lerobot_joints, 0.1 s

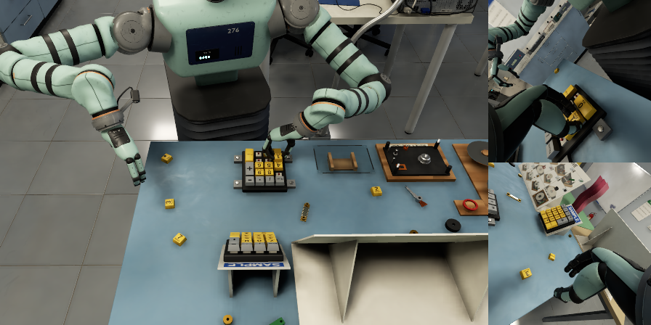R joints 49 90 -24 128 94 -76 62, 494 -269 929, 3 2 -100, 95 30 4, 32, tips 13 17 105, 18 62 105, 3 62 106. L joints 57 45 -32 112 125 -102 -11, 434 84 841, -1 -4 -100, 29 96 -4, 16, tips 13 -25 104, 17 -55 105, 3 -54 105. Torso joints 151. Base. Camera 1119 -174 1575, -67 16 -72, 24 97 0
{"right_j1.pos": 49.2, "right_j2.pos": 89.5, "right_j3.pos": -23.5, "right_j4.pos": 128.4, "right_j5.pos": 94.2, "right_j6.pos": -75.7, "right_j7.pos": 61.6, "right_grip.pos": 40, "right_thumb_x.pos": 12.9, "right_thumb_y.pos": 17.0, "right_thumb_z.pos": 104.9, "right_index_x.pos": 17.5, "right_index_y.pos": 61.7, "right_index_z.pos": 105.4, "right_middle_x.pos": 3.1, "right_middle_y.pos": 61.7, "right_middle_z.pos": 105.5, "left_j1.pos": 56.7, "left_j2.pos": 45.2, "left_j3.pos": -32.2, "left_j4.pos": 111.9, "left_j5.pos": 125.0, "left_j6.pos": -102.2, "left_j7.pos": -11.2, "left_grip.pos": 20, "left_thumb_x.pos": 12.8, "left_thumb_y.pos": -25.4, "left_thumb_z.pos": 104.5, "left_index_x.pos": 17.4, "left_index_y.pos": -54.6, "left_index_z.pos": 105.0, "left_middle_x.pos": 3.1, "left_middle_y.pos": -54.2, "left_middle_z.pos": 105.1, "t1.pos": 150.8, "forward.pos": 0.0, "left.pos": 0.0, "turn_left.pos": 0.0}

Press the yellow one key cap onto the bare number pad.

{"right_j1.pos": 49.2, "right_j2.pos": 89.5, "right_j3.pos": -23.5, "right_j4.pos": 128.4, "right_j5.pos": 94.2, "right_j6.pos": -75.7, "right_j7.pos": 61.6, "right_grip.pos": 40, "right_thumb_x.pos": 13.0, "right_thumb_y.pos": 16.7, "right_thumb_z.pos": 104.9, "right_index_x.pos": 17.5, "right_index_y.pos": 62.2, "right_index_z.pos": 105.4, "right_middle_x.pos": 3.1, "right_middle_y.pos": 61.3, "right_middle_z.pos": 105.4, "left_j1.pos": 56.3, "left_j2.pos": 44.8, "left_j3.pos": -32.6, "left_j4.pos": 111.3, "left_j5.pos": 124.9, "left_j6.pos": -102.3, "left_j7.pos": -12.1, "left_grip.pos": 2, "left_thumb_x.pos": 13.8, "left_thumb_y.pos": -36.3, "left_thumb_z.pos": 101.5, "left_index_x.pos": 17.1, "left_index_y.pos": -48.1, "left_index_z.pos": 103.2, "left_middle_x.pos": 3.3, "left_middle_y.pos": -50.1, "left_middle_z.pos": 104.0, "t1.pos": 150.8, "forward.pos": 0.0, "left.pos": 0.0, "turn_left.pos": 0.0}
